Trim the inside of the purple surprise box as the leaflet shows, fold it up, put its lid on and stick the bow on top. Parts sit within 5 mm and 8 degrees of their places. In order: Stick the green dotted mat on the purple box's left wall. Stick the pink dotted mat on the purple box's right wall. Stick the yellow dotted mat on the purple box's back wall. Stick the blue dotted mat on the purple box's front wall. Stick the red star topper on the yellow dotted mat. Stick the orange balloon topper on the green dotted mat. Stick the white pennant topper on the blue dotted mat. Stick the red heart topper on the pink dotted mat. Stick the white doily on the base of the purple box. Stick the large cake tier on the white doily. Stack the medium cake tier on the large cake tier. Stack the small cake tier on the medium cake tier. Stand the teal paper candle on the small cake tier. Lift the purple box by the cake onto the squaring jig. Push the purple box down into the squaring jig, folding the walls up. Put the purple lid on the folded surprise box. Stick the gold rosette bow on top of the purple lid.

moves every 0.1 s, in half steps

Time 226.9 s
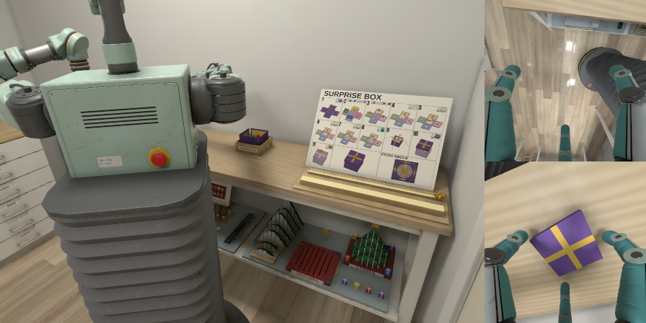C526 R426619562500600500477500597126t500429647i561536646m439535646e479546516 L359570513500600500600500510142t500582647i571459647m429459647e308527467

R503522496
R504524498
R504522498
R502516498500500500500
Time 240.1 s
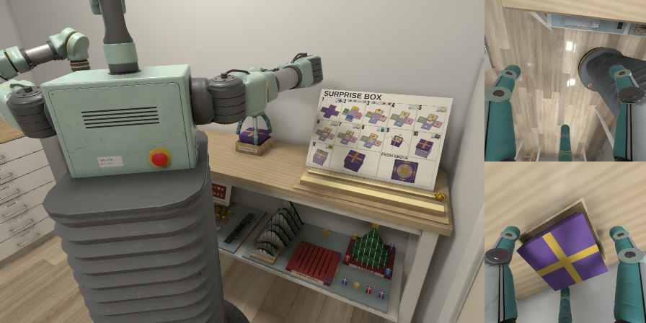C526 R509612548500600501498499600142t500417646i571541647m430540646e551539492 L359570513500600500600500510142t500582647i571459647m429459647e307527467

R502482498t500501500
R503470494t500509500i492496500m508496500
R504462487t500512500i489494500m511494500
R515456474t500511500m510494500
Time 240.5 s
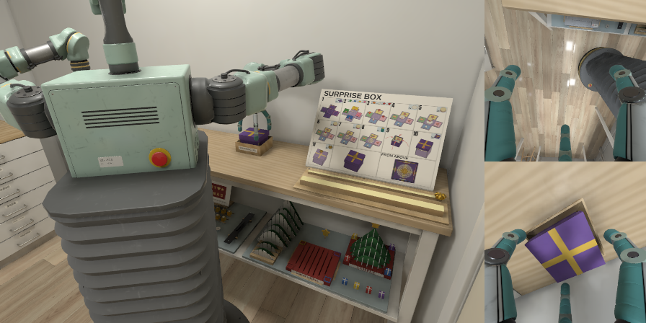C526 R509608547500600501498499600131t500426647i564537647m437537647e552537491 L359570513500600500600500510142t500582647i571459647m429459647e307527467

R529454458t500508500i492495499m510494500
R544460436498500498500t500506500i491495500m510494500
R558472416t500505500i490495500m510494500
R566482405498500498500t500506500i490495500m510494500
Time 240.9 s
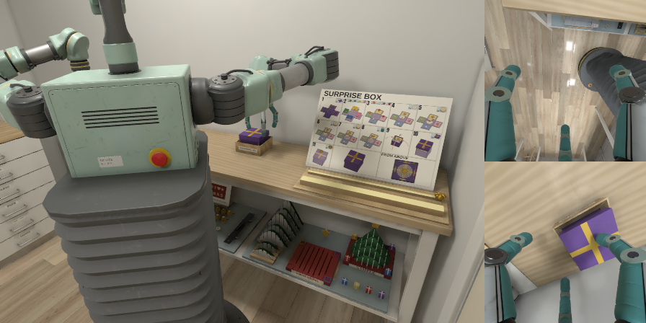C526 R518601534501600500498500600105t500436647i552530647m450529647e560534482 L359570513500600500600500510142t500582647i571459647m429459647e307527467

R569492398498500496500t500507500i491495500m510494500
R569496398t500508500i490494500m510494500
R569498398t500508500i490494499m510494496
R570498400498500498500t500509500i490494495m510494491
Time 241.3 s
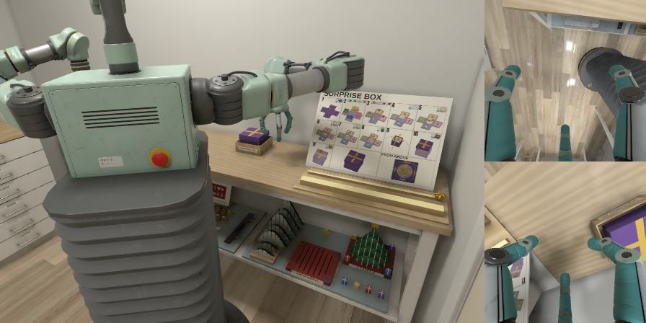C526 R531600515502600500498500600079t500446647i540523646m463521645e572536463 L359570513500600500600500510142t500582647i571459647m429459647e308527467

R572498402498500496500t500509500i490494491m511494487
R576498405t500509499i489493487m509495490
R581498409498502496500t500511493i492495491m504498495
R585498412t500512489i497498495m502499498
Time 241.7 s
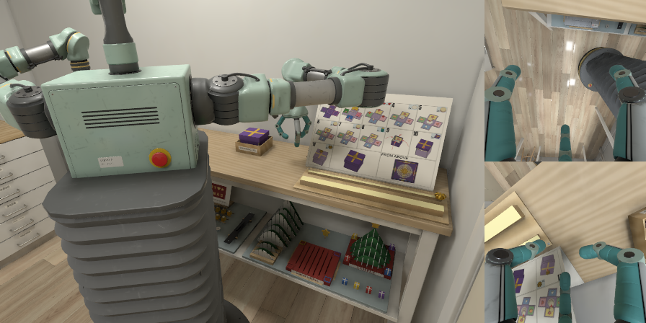C526 R546600498504600499498501600052t500460643i527515634m473515633e579542440 L359570513500600500600500510142t500582647i571459647m429459647e308527467

R588498416496500497500t500512488i498499499
R593496421t500508496i498499499m503498499e503536399
R595498425498500496500t500502503i494497497m506497497e496538408
R600498431498502496500t500497503i500500499m500501500e493536412
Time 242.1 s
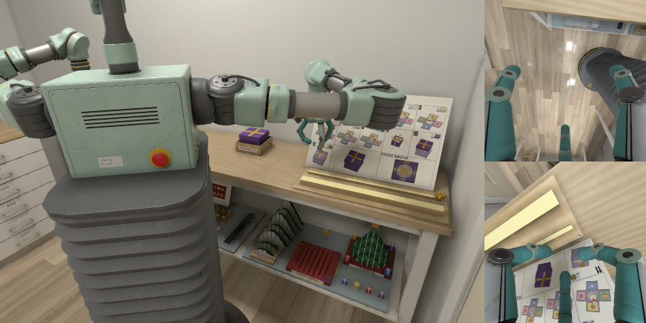C526 R564600483505600498498503600041t500468638i523514631m477513631e580549420 L359570513500600500600500510142t500582647i571459647m429459647e308527467

R600498433t500501496i501501501m498501501e488534427
R602496434498500496500t500501496i499499500m501499500
R603498436498500496500i501501501m499500501
R605498436t500501498i499499499m501499499e486526451
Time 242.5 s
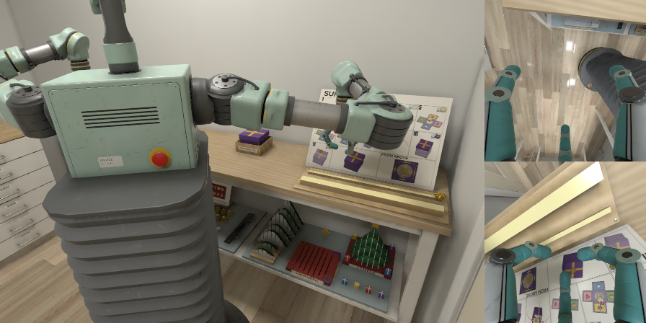C526 R583600471507600496499504600042t500468634i524514632m476514632e577555406 L359570513500600500600500510142t500582647i571459647m429459647e308527468

R603500436499502496500i502501501m498501501e485530460
R603504436499500496500e486532470
R603508436497500494500e489522475
R603514436e492516483
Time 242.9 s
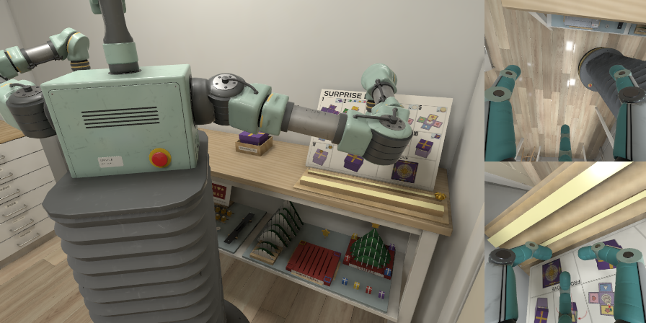C526 R601601461508600496499505600043t500470632i526515633m474515633e574561399 L359570513500600500600500510142t500582647i571459647m429459647e308527468

R601518437e491526491
R601524439499502496500e493536505
R599530441499502494500e494544519
R597536441e495544527
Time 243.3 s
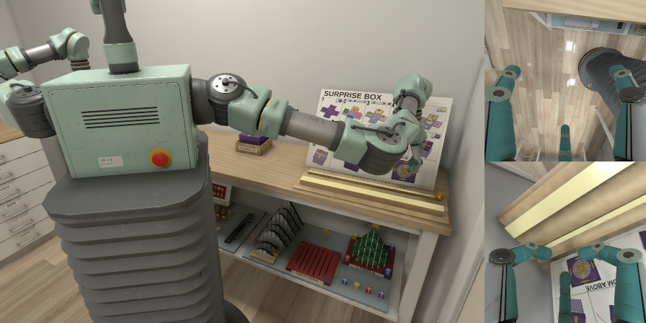C526 R622607447509599495500505600044t500470632i526515633m474515633e573567399 L359570513500600500600500510142t500582647i571459647m429459647e308527468

R595540441e497542537
R590542446498500496500e499530542
R578540452497500494500e503518542
R562530462e504506534
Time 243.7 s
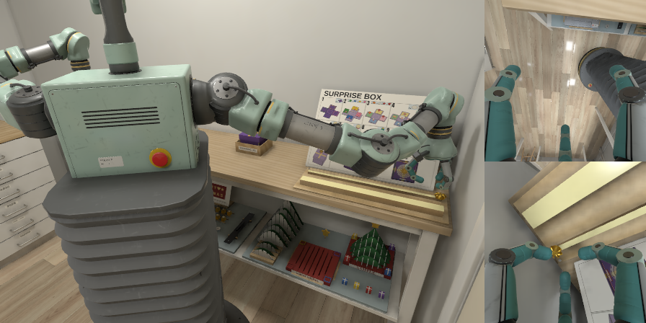C526 R638616437510599493500507600044t500470632i526515633m474515633e573572406 L359570513500600500600500510142t500582647i571459647m429459647e308527468

R543520472e505500524
R524508487
R511500494
hold
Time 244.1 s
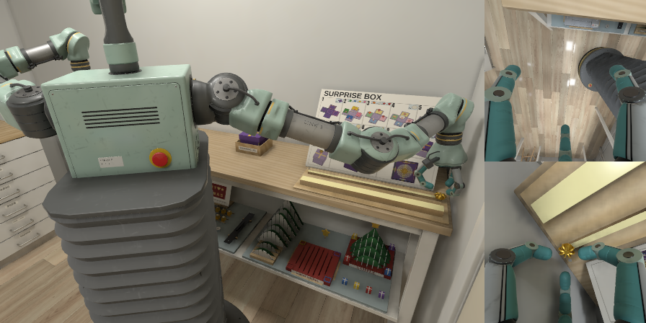C526 R643618435511599493500507600044t500470632i526515633m474515633e574572409 L359570513500600500600500510142t500582647i571459647m429459647e308527467

hold
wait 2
R498500498
R498506498
R496512499
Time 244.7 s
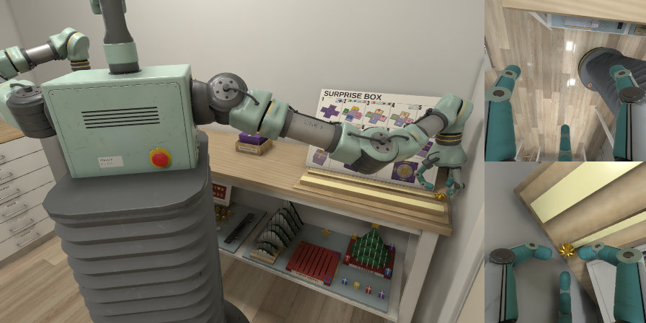C526 R643618435512599493500507600044t500470632i526515633m474515633e574573409 L359570513500600500600500510142t500582647i571459647m429459647e308527468

R496516499
R496518499
R498518498
R498514498
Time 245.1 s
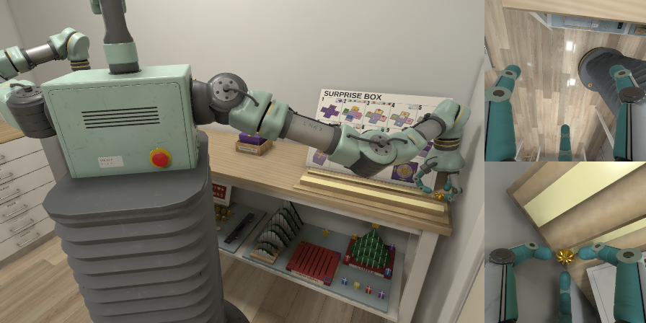C526 R642623435512599493500507600044t500470632i526515633m474515633e573574409 L359570513500600500600500510142t500582647i571459647m429459647e308527468

R500508498
hold
hold
R498498498
Rt500502500i496498500m504498500
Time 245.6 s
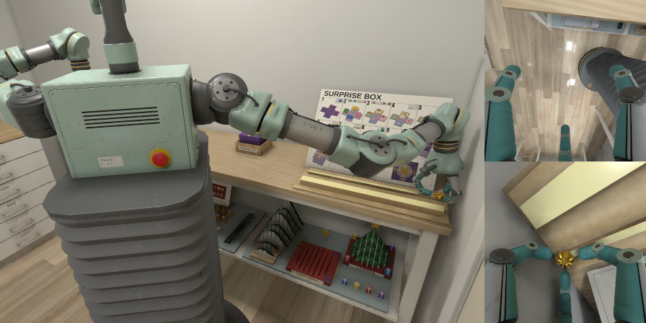C526 R643624435512599493500507600044t500470632i526515633m474515633e573575409 L359570513500600500600500510142t500582647i571459647m429459647e308527468

Rt500503501i495497500m505497500
Rt500506500
Rt500505500i495497500m505497500
Rt500504500i495497500m505497500
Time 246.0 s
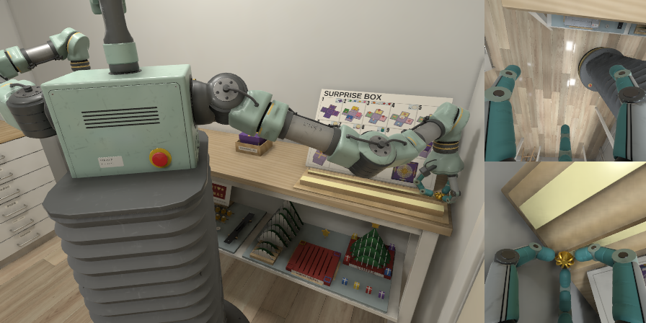C526 R643624435512599493500507600032t500475633i521512633m479512633e573575409 L359570513500600500600500510142t500582647i571459647m429459647e308527468

Rt500503500i495497500m505497500
Rt500503500i495497500m505497500
Rt500504500i500500499m500500499
Rt500501499i497498498m503498498
Rt500502498i494497496m506497496
hold
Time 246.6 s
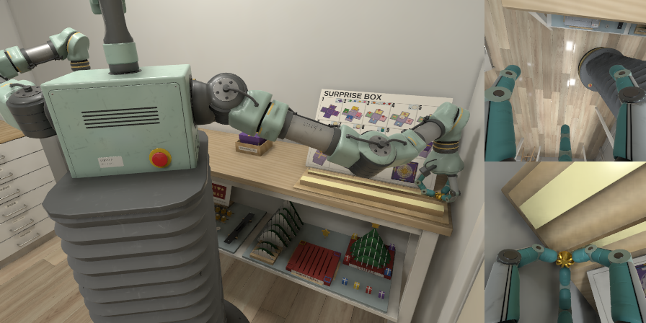C526 R643624435512599493500507600026t500478633i518510633m482510633e573575409 L359570513500600500600500510142t500582647i571459647m429459647e308527468

hold
hold
R496488499
R492476501
R477466513
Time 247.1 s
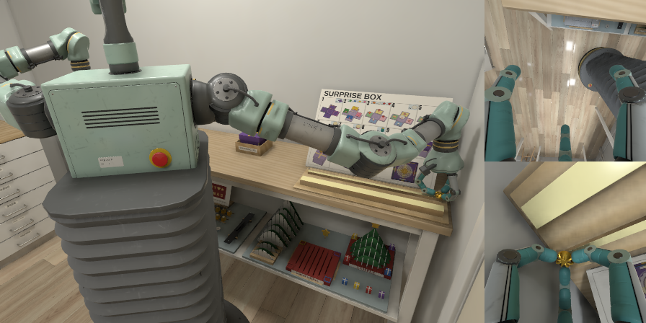C526 R642623435512599493500507600025t500478633i517509632m483509633e573574408 L359570513500600500600500510142t500582647i571459647m429459647e308527468

R459458525e494506487
R435452541
R420446553
R411444560500500500500
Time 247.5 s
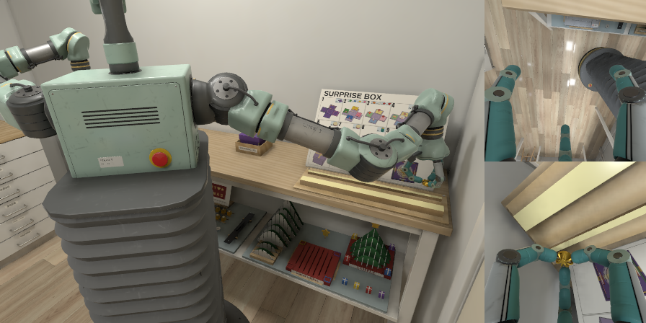C526 R632615442513599493500507600024t500477633i516509632m483509633e572574404 L359570513500600500600500510142t500582647i571459647m429459647e308527468

R407446560
R403452563e512452486
R400460565e514452496
R398468566t500503498i497498499e515454508
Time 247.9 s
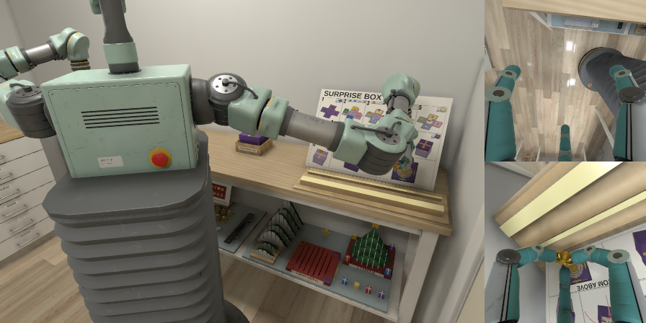C526 R615606454513599493500507600024t500477633i516509632m483509633e573566400 L359570513500600500600500510142t500582647i571459647m429459647e308527468

R396474566e516454516
R396482568e518454530
R396488568e517460540
R396494570e517466552
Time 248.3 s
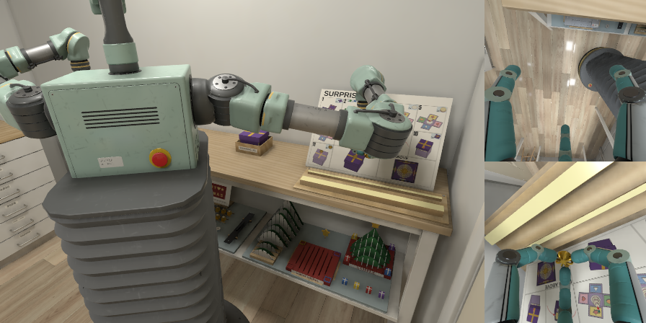C526 R596603467513599493500507600024t500477632i516509632m483509633e576558404 L359570513500600500600500510142t500582647i571459647m429459647e308527468

R396496568e516468562
R396496568e515466573
R396496568
R396496568
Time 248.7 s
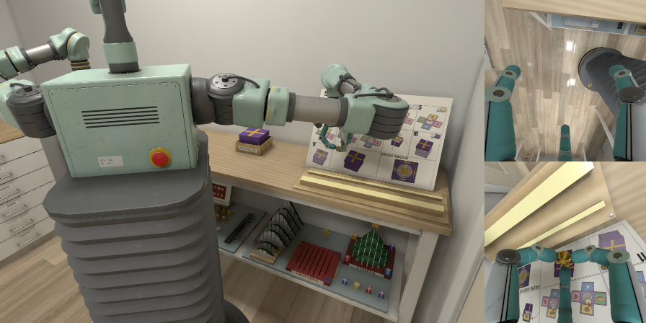C526 R579603479513599493500507600024t500477632i516509632m483509633e579552416 L359570513500600500600500510142t500582647i571459647m429459647e308527468

R398498570
R400498571
R403496573
R405496575
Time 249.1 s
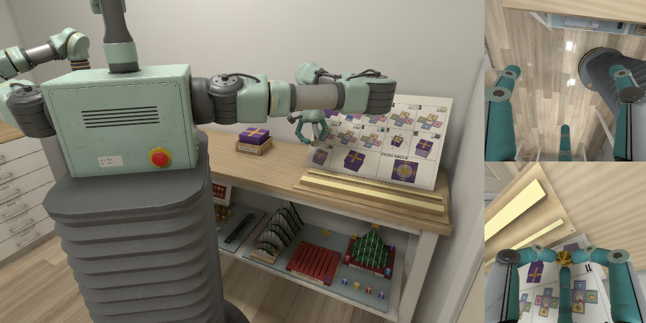C526 R558603495513599493500507600024t500477632i516509632m483509633e580544435 L359570513500600500600500510142t500582647i571459647m429459647e308527468

R405496579
R408496583
R410496584e457460621
R412496584e449464618
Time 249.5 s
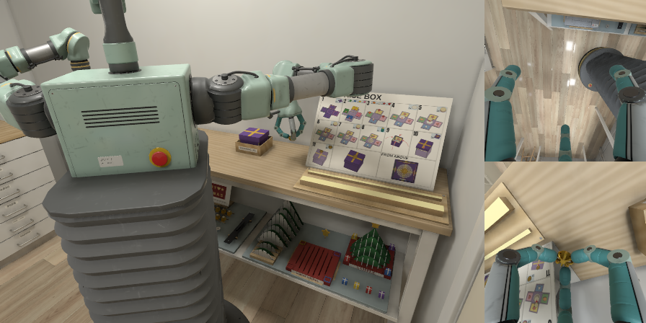C526 R541603511513599493500507600024t500478632i516509632m483509633e574537458 L359570513500600500600500510142t500582647i571459647m429459647e308527467

R414496586
R417496587t500503498m504497498
R417496589
R417496589
